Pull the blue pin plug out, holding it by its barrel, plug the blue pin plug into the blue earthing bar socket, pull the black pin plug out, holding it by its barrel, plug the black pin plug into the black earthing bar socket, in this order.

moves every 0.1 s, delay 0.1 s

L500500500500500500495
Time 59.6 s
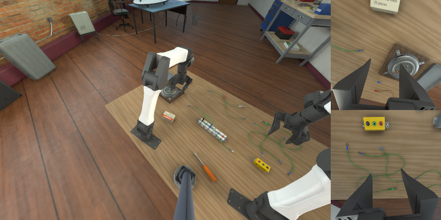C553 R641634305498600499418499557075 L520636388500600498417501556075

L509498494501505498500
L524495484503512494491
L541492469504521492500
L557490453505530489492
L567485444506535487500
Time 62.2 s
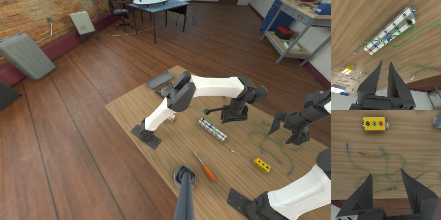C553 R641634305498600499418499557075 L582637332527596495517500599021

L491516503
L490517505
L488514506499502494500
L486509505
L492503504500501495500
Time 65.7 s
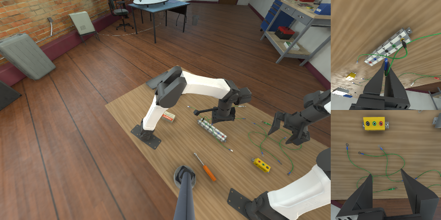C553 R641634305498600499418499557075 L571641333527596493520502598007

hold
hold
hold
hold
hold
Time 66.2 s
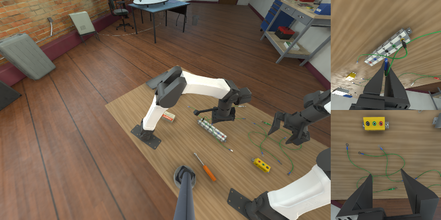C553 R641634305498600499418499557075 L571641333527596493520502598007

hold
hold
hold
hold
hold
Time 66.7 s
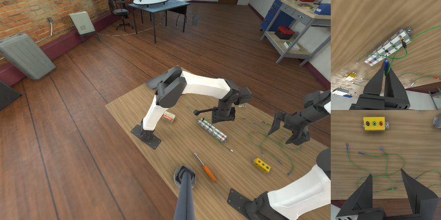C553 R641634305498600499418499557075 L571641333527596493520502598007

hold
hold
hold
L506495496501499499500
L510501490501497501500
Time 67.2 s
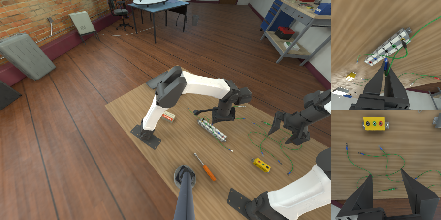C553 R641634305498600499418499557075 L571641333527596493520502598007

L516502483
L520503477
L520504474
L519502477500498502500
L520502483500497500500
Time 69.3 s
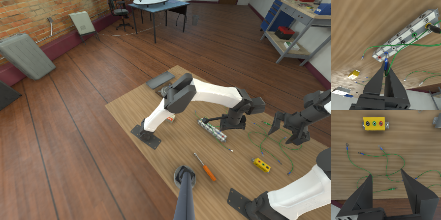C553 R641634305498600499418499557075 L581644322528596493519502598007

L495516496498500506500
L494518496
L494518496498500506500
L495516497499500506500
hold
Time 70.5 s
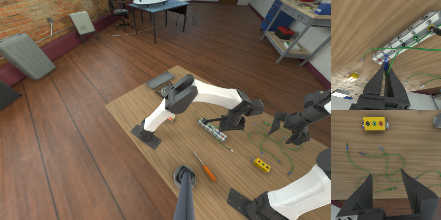C553 R641634305498600499418499557075 L581647322526596493519502598007

L467550500501499519500
L461553499501499522500
L456557499501499525500
L453561499501499527500
L451560499501499528500
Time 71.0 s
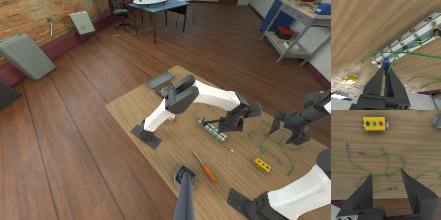C553 R641634305498600499418499557075 L580650322525596493519502598007

L450561499
L452560499
L458553499501499524500
L467544499501499519500
L475535499501499515500
L483526499501499510500
L492514500501499505500
L500503500501499500500
L502499500501499499500
L503496500501499498500
L503496500
L503496500
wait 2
L502499499501499499515
L500500499501499500500
L499497499
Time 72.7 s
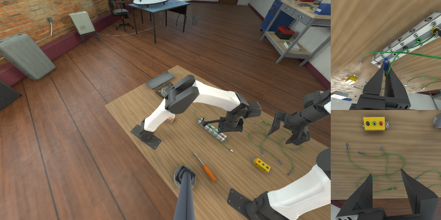C553 R641634305498600499418499557075 L581650322526596493518502598018

L497492500501499501500
L495488499501498504500
L494483498501496507500
L498472498501491506500
L502465499501483506500
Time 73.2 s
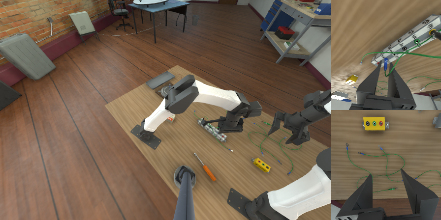C553 R641634305498600499418499557075 L580648322525597493518502598022

L502466508501471504500
L500468518501459502500
L492474530500451499500
L483482540500447497500
L474491548500445497500
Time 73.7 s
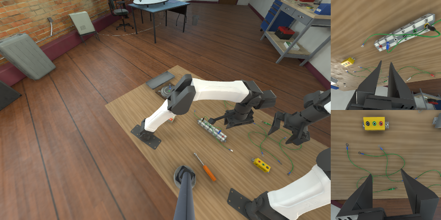C553 R641634305498600499418499557075 L584634324528596500491503600022

L467493549500445497500
L468494547501446496500
L471497544501449496500
L474500538501456497500
L478501532501463498500
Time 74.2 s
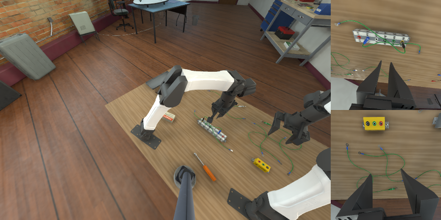C553 R641634305498600499418499557075 L572634341522597515436502577022

L484499523501473498500
L489496516502481497500
L493495511502487497500
L495494508
hold
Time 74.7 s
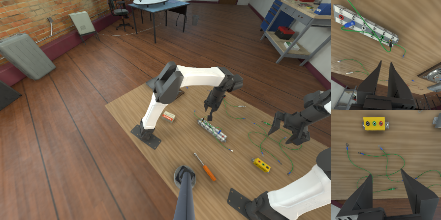C553 R641634305498600499418499557075 L565636349515597520415502553022

hold
L498495505
hold
hold
L501498500502498497500
L502502496503499496500
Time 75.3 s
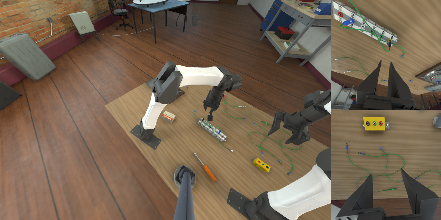C553 R641634305498600499418499557075 L564636349514597521414502551022

L502510494
L501517493
L500520490502498497500
L498520487
L497516487502498497500
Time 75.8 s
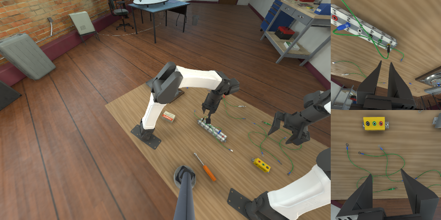C553 R641634305498600499418499557075 L563641347514597521414501551022

L497513489502499497500
L499512493502499498500
L499514498502499499500
L499513499501499501500
L498512500
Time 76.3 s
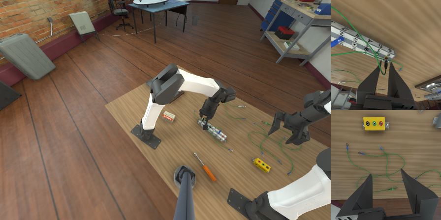C553 R641634305498600499418499557075 L561649342512597521414500551022

hold
hold
L498508500
L499506500501499502478
L499506500
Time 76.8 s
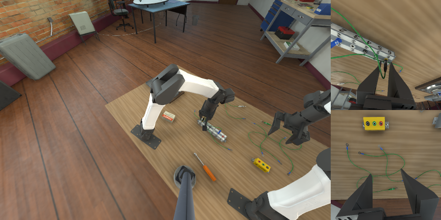C553 R641634305498600499418499557075 L560651342512597521414500551022

hold
hold
hold
hold
hold
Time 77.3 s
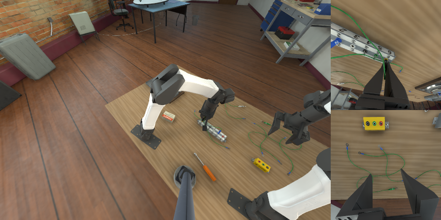C553 R641634305498600499418499557075 L560651342512597521414500550007

hold
hold
hold
L502491500501499499500
L504477500501499496500
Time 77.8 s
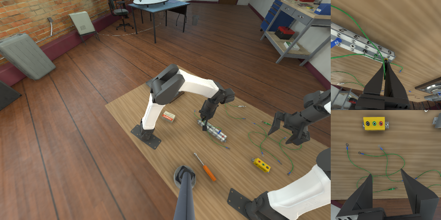C553 R641634305498600499418499557075 L560651342512597521414500550007

L504470499
L503466499
L502463499
L502463499
L502467499
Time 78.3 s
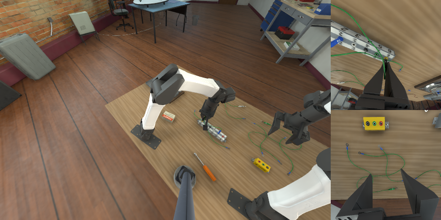C553 R641634305498600499418499557075 L561648343512597521413500550007

L503472499
hold
hold
hold
hold
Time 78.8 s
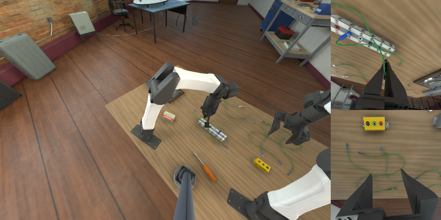C553 R641634305498600499418499557075 L561642343514597521413502550007

hold
hold
L507496494500499500500
L511501489499499501500
L517503483
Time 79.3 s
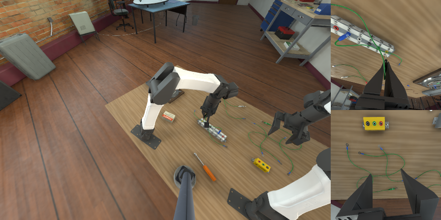C553 R641634305498600499418499557075 L560641342513597521413501550007

L522506478498500502500
L522506478498500502500
L523504479499500501500
L521503483499499499500
L518504486500499498500
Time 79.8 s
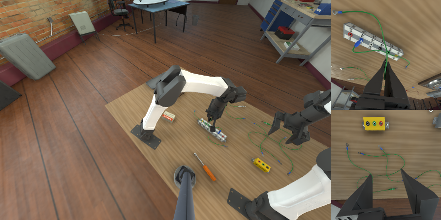C553 R641634305498600499418499557075 L568642336514597520414502551007

L510506488500499498500
L503507491
L501506493
L499506495
hold
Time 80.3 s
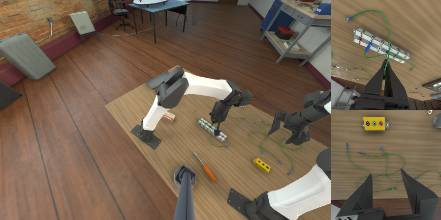C553 R641634305498600499418499557075 L571643332516597519415504552007

L500500497
hold
hold
hold
hold
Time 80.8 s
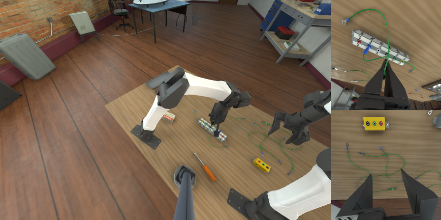C553 R641634305498600499418499557075 L571644332515597519414503551007

hold
L500504500501500501505
L499508502501500502500
L498510502502500503500
L498511502
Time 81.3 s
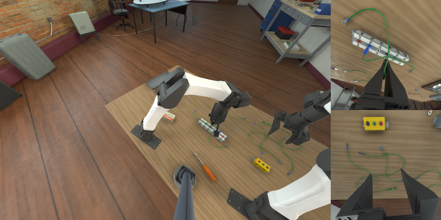C553 R641634305498600499418499557075 L571644332515597519414503551007

L498512502501500504500
L498514501
L498515501501500505500
L498515501
L498515501501500505500
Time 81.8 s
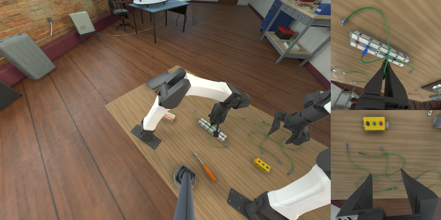C553 R641634305498600499418499557075 L570646332513597519414501551007

L497515501
hold
L497512501
hold
hold
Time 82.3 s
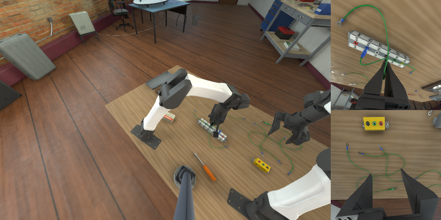C553 R641634305498600499418499557075 L570647332512597520414500551007

hold
hold
L499510500501499501500
L498510500502499500500
L491522499501499505500
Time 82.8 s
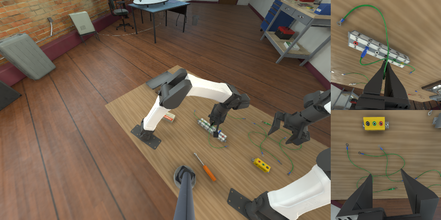C553 R641634305498600499418499557075 L570647332512597520414500551007

L482535498501499510500
L475543497500499514500
L469546496500500518500
L464549496499500520500
L460553496499500523500
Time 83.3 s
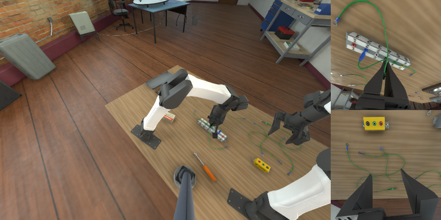C553 R641634305498600499418499557075 L570650332512597520414500551007

L457554495499500524500
L455554495498500525500
L454556495498500526500
L457555495498500525500
L469543496499500518500
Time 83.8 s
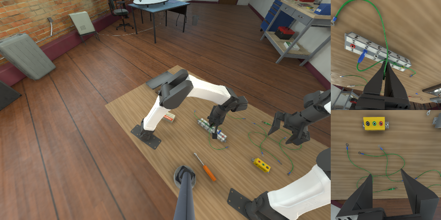C553 R641634305498600499418499557075 L570651332511597520414500551007

L482531498500499512500
L491520499501499506500
L498510500501500502500
L501506501501500501500
L501503501
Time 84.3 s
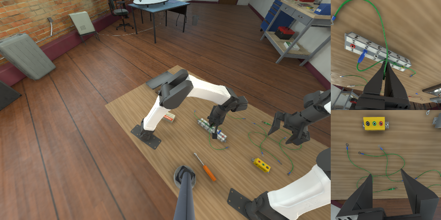C553 R641634305498600499418499557075 L570651332512597520414500551007

L501503501501500501500
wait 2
L500505500501499501515
L499506500501499502500
L498502500
L496496500501500503500
L491488503500500505500
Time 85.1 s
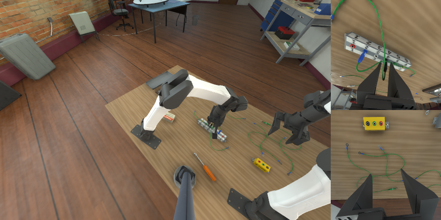C553 R641634305498600499418499557075 L570650332513597520414501551022

L489477507499501508500
L491460509499501508500
L494447510498502507506
L497444511498501505500
L498447510498501504500
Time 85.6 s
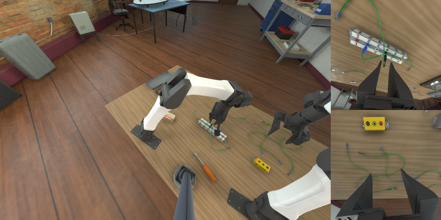C553 R641634305498600499418499557075 L571641334511597520414499551028

L500460508498501502500
L501475505498501501500
L499490503
hold
hold
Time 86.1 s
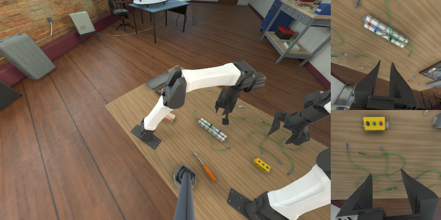C553 R641634305498600499418499557075 L574623337516597521414503551028

hold
hold
hold
hold
hold
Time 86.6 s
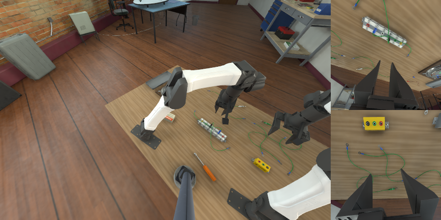C553 R641634305498600499418499557075 L573623337514597520414502551028

hold
hold
hold
hold
hold
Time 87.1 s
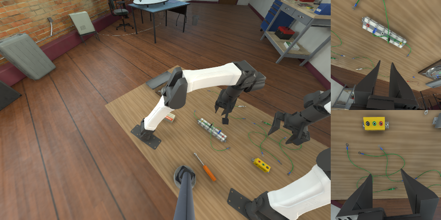C553 R641634305498600499418499557075 L573623337514597520414502551028

done
